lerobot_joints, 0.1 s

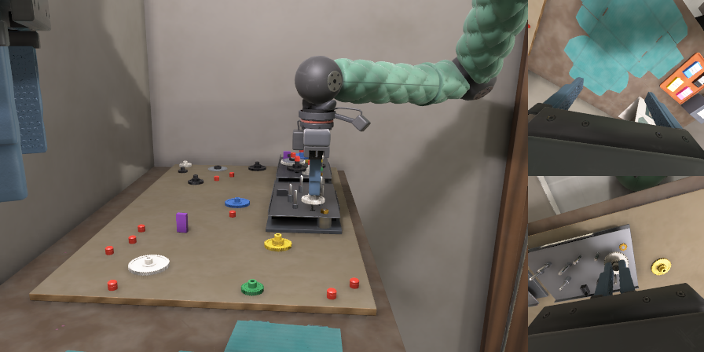R joints -47 42 24 139 45 -94 43, 299 -490 893, 1 0 -100, 42 91 0, 12. L joints 79 27 -85 102 80 -92 74, 739 -13 1094, 0 0 -100, 0 100 0, 110. Torso joints 836. Base. Camera 693 297 1153, -33 -91 -26, -94 34 0
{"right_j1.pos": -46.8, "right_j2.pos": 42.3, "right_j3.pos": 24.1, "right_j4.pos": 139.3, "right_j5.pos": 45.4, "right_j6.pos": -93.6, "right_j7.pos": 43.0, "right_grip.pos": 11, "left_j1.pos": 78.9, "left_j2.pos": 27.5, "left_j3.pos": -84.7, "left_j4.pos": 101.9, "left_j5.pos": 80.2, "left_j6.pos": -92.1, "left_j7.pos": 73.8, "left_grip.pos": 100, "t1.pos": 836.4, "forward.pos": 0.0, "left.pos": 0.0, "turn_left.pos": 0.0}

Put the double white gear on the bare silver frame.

{"right_j1.pos": -46.5, "right_j2.pos": 42.0, "right_j3.pos": 22.5, "right_j4.pos": 138.1, "right_j5.pos": 44.2, "right_j6.pos": -92.4, "right_j7.pos": 42.7, "right_grip.pos": 0, "left_j1.pos": 78.9, "left_j2.pos": 27.5, "left_j3.pos": -84.7, "left_j4.pos": 101.9, "left_j5.pos": 80.2, "left_j6.pos": -92.1, "left_j7.pos": 73.8, "left_grip.pos": 100, "t1.pos": 836.4, "forward.pos": 0.1, "left.pos": 0.0, "turn_left.pos": 0.0}
